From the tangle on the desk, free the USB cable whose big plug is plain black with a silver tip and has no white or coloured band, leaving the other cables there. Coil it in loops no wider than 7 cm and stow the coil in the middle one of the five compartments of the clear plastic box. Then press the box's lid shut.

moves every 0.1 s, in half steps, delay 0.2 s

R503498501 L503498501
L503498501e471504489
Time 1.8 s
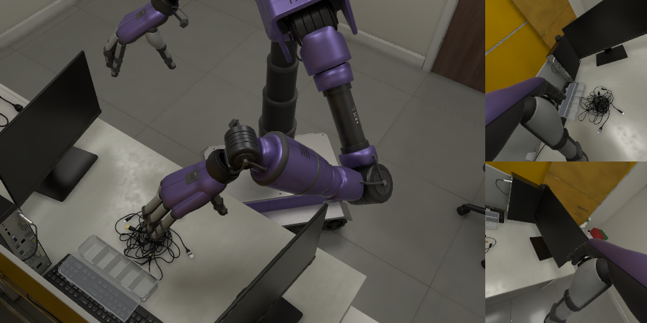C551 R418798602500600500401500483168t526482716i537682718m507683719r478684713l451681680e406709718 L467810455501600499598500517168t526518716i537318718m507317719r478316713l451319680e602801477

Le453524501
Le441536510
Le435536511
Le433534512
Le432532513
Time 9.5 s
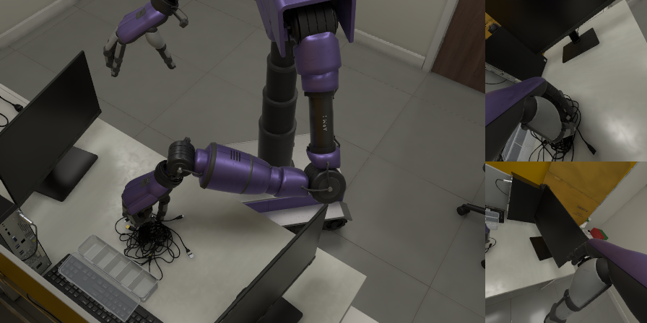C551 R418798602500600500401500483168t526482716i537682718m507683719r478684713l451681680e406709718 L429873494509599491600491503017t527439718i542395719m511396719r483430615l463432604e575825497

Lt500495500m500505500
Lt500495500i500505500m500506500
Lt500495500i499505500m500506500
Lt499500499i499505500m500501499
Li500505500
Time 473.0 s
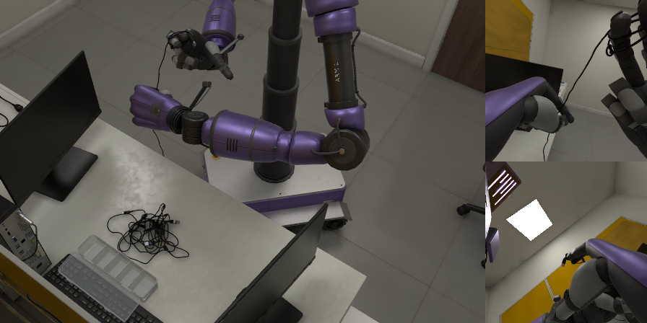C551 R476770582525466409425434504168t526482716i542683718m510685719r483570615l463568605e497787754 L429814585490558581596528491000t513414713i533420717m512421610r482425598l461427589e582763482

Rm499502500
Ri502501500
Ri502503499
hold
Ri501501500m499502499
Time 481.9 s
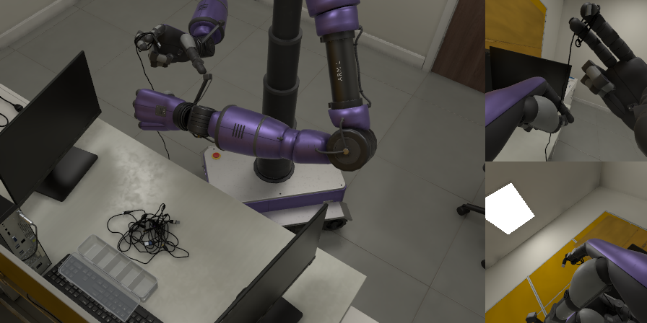C551 R451764576516473405416447501168t526482716i541682719m511683719r483570615l463568605e495786756 L429817583485562577598519503000t513414713i533420717m512421610r482425598l461427589e584758477

hold
hold
Ri503505498m498504499
Ri503506498
Ri503507497m498505499
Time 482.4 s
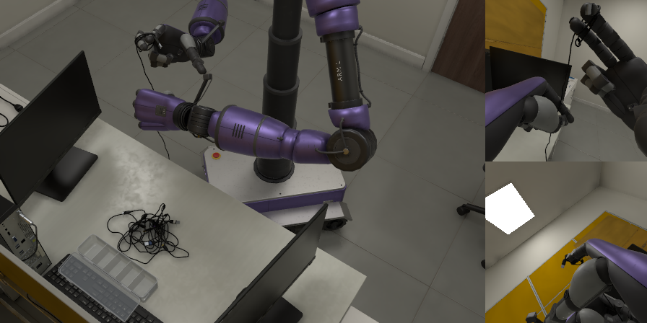C551 R451764576516473405416447501168t526482716i541679719m512682719r483570615l463568605e495786756 L429817583485562577598519503000t513414713i533420717m512421610r482425598l461427589e584758477

Ri503507497
Ri502506497
Ri502507497m498504499
hold
Ri503508497
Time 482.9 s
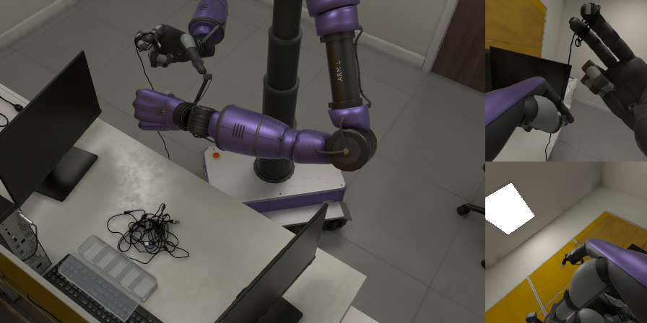C551 R451764576516473405415447501168t526482716i541682718m511683719r483570615l463568605e495786756 L429817583485562577598519503000t513414713i533420717m512421610r482425598l461427589e584758477

Ri503508497m497504500
Ri503508497
Ri502506497
Ri502504498m499501500
Ri502502499
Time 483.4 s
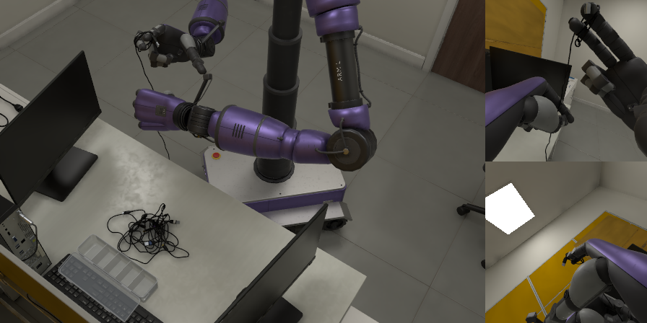C551 R451764576516473405415447501168t526482716i542687717m510686719r483570615l463568605e495786756 L429817583485562577598519503000t513414713i533420717m512421610r482425598l461427589e584758477

Ri502503498m499500499
hold
hold
Rm499502499
Ri502506497
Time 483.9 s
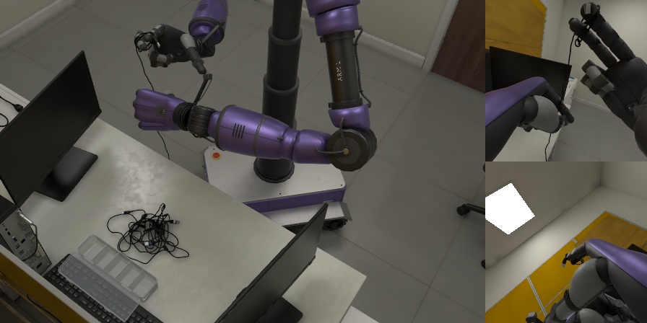C551 R451764576516473405416447501168t526482716i542684718m511683719r483570615l463568605e495786756 L429817583485562577598519503000t513414713i533420717m512421610r482425598l461427589e584758477

Ri502507497
Rm499502500
R493498504 L506500499497498499500
R482500508i502507497 L511498496495496496500
R465510515505500504500 L523498492491494491500
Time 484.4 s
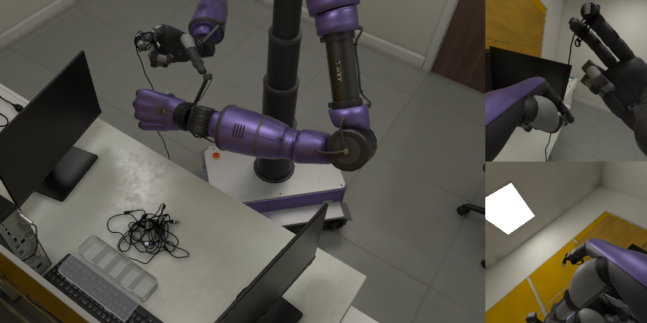C551 R450764576516473405415447501168t526482716i542685717m511683719r483570615l463568605e494786756 L430817582485563577598518504000t513414713i533420717m512421610r482425598l461427589e584759478

R453520519510500510500m500502500 L532498487486492487500
R451530523512500518500 L539500483482494485500
R457534522514502524500 L542500481482496485500
R469536518516502528500i501506497 L540502478485498485500
R478534510517504530500 L539500480489500488500
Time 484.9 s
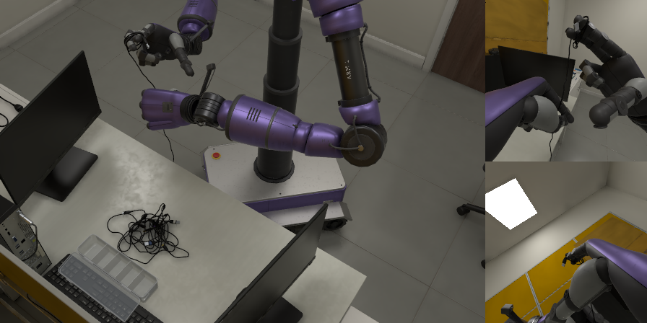C551 R439771581518482403422437497168t526482716i542686717m511684719r483570615l463568605e484781761 L437817577488573568599508509000t513414713i533421716m512421610r482425598l461427589e596761485

R481528504515504531500 L539500483493502488500
R482526496514506529500 L542500481498502488500
R473528485512510525500e463488475 L545500477504500486500
R467534473512514521500e475496459 L547500474510498485500
R461542462507516512500e495510438 L545502477516496487500
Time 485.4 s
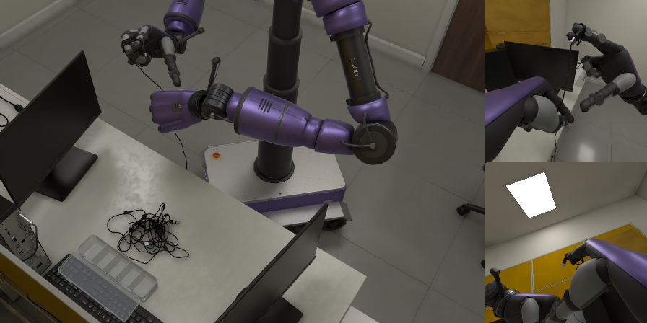C551 R432780581515500401441419492168t526482716i542685717m511683719r483570615l463568605e475777762 L448817571495577564599497510000t513414713i533421716m512421610r482425598l461427589e602756482

R458550454505520504500 L538502479518496488500
R461552446504522503500 L534502483521496488500
R462548441505522504500i501508497 L526498485521496488500
R465546437507520508500i501508496 L523502487519498489500
R466548439509520509500m499501499 L519500489517500490500
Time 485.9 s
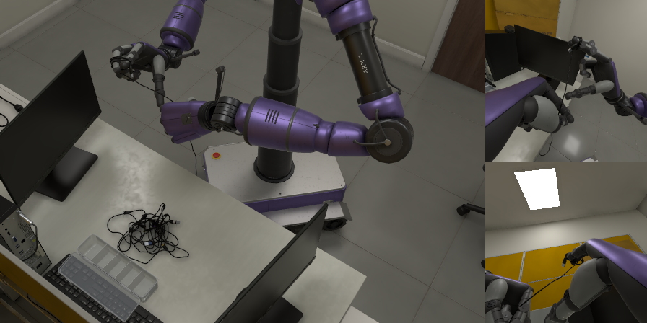C551 R420793568499503400448415498168t526482716i542686717m511683719r483570615l463568605e479782743 L457817567500565576598485514000t513414713i533421716m512421610r482425598l461427589e607745474

R462550448511522512500i500502498 L517500490516500491500
R460552458514520517500i500504498 L517500490516500491500e469494481
R458550473516518521500 L513500490512500493500e469500485
R455544486519518522500i501506497 L509498492510502494500
R457542497522514522500m499504500 L506498494506504494500
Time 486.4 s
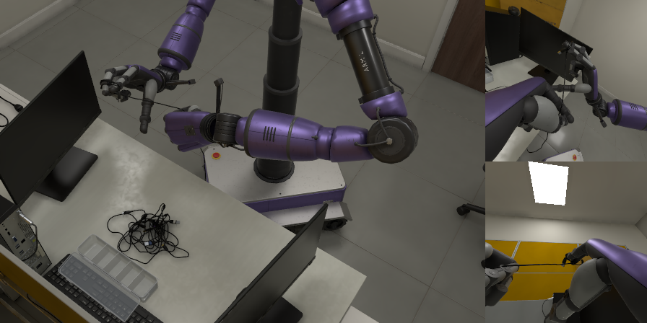C551 R408808555481508402462408500168t526482716i541685717m511681719r483570615l463568605e480781720 L461816565504553585596475511000t513414713i533421716m512421610r482425598l461427589e605739468

R461540504522512522500e460476470 L505498497503504496500
R465536515521510521500e453474485 L502500499499504498500
R472530523519506517500m498504500e458478498
R480520525516502512500i502507497e470484503 L503500501498502501500
R488510520511500508500e477486499 L504498503497502502500
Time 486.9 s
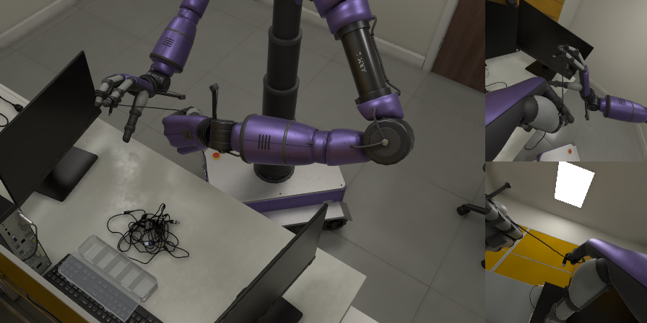C551 R397820557468518407482403487168t526482716i541685717m512683719r483570615l463568605e474778717 L461816564510550586595471506000t513414713i533421716m512421610r482425598l461427589e602739466

Rm498503499e483488491 L503498501
R500500504
hold
Rm497502499
hold
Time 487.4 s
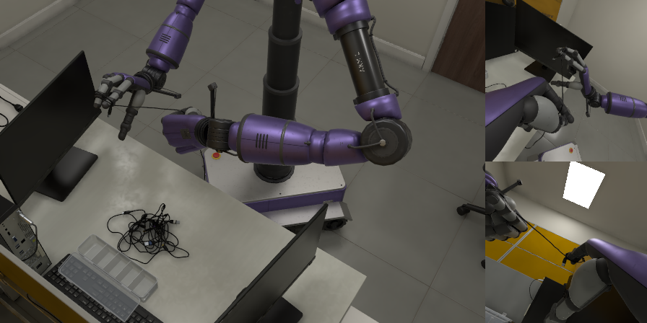C551 R395822560467521408486403482168t526482716i542687717m512684719r483570615l463568605e472777720 L461816564511552585596471505000t513414713i533421716m512421610r482425598l461427589e601739466

hold
Ri501504498
hold
hold
hold
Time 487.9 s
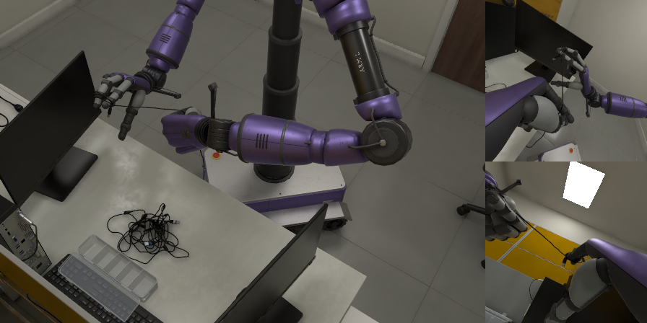C551 R395822560467521408486403482168t526482716i542686717m511683719r483570615l463568605e472778720 L461816564511552585596471506000t513414713i533421716m512421610r482425598l461427589e601739466

hold
hold
Rm497503500
hold
hold
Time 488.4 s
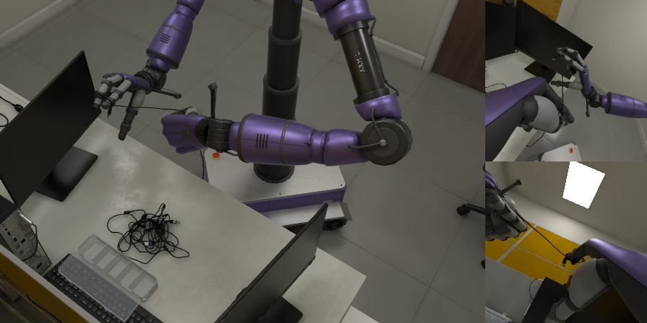C551 R395822560467521408486403482168t526482716i541685717m511683719r483570615l463568605e472778720 L461816564511552585596471506000t513414713i533421716m512421610r482425598l461427589e601739466

Ri502506497
Rm498503500
hold
hold
hold
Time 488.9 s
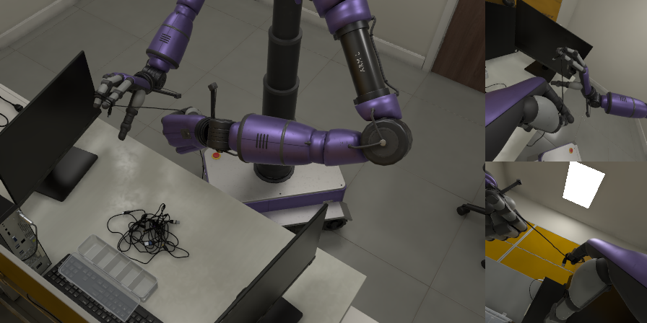C551 R395822560467521408486403482168t526482716i541685717m511683720r483570615l463568605e472778720 L461816564510552585596471506000t513414713i533421716m512421610r482425598l461427589e601739466

hold
R501504511504502503500 L507500501497502502500
R499514523508502509500i503506497m498502499 L509500500495502503500
R499524544512500514500 L510500501489504504500
R502532561515498515500 L514500501482508505500
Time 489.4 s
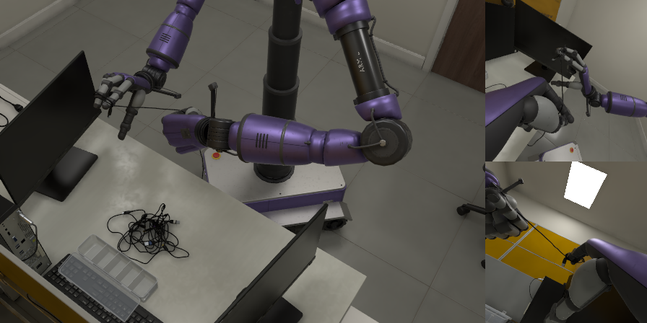C551 R394824563465524409491403478168t526482716i542685717m511683720r483570615l463568605e472778722 L462816563511554584596472505000t513414713i533421716m512421610r482425598l461427589e601738465

R509540573518496513500 L515498503475510509500
R517546580518494511500i502506497 L515498506470510512500
R522548580515494506500m498504499 L511498508467510511500
R523550574512494500500 L504500507468512513500
R524552567510494497500e482488526 L495500507470512512500
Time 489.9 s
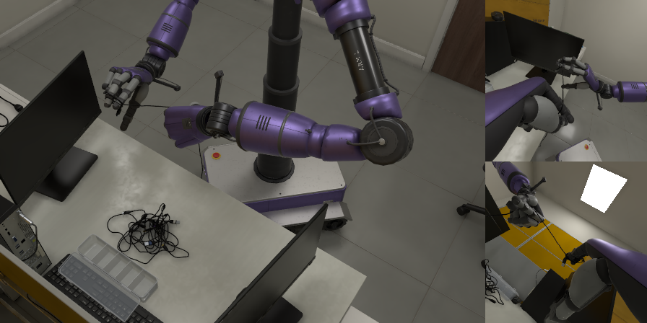C551 R398837582464535413502408462168t526482716i542686717m511683719r483570615l463568605e471778743 L464818563513574566598481502000t513414713i533421716m512421610r482425598l461427589e599735462

R524554564508492493500 L490500510470512512500
R528558562507492492500 L482498512471512514500
R532564562508494489500i501505498 L476498514471514514500
R539568558506494485500 L468496516474516515500
R547570552504494482500i501504498 L463496516476518514500
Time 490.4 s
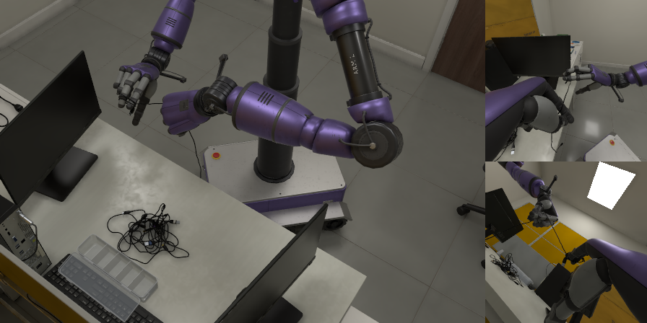C551 R404851597470542414500410456168t526482716i542687717m511684719r483570615l463568605e472777754 L460819564511589544599490495000t513414713i533421716m512421610r482425598l461427589e594745467

R557572544502496478500i501502499m498501500 L460496518479518512500
R564566537501496477500i501501499 L456496520484518512500
R577558530501498474500 L457496522488518511500
R585550526501498472500i502502499m498501500 L457496522491516509500
R593540519500500470500 L457498522496516509500
